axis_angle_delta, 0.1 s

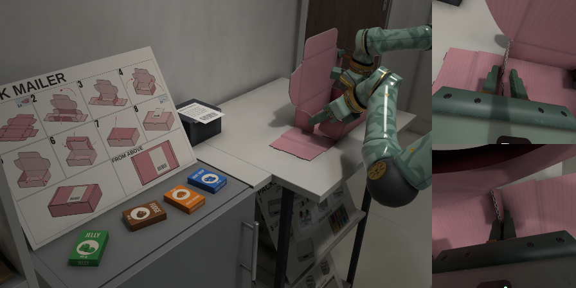R 561 -111 17, 22 0 -98, -2 -100 0, 3. L 545 97 48, 76 -2 -65, -2 -100 0, 24. Base. Camera 72 1045 542, 58 -65 -49, -75 -66 -1

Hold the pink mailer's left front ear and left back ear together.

right position: 0.2 -0.1 -0.9; rotation: -0.23 0.97 -0.10 0.6; gripper: 0.5
left position: 0.1 0.0 -0.1; rotation: 0.11 0.60 0.79 0.1
base: 0.0 0.0 0.0
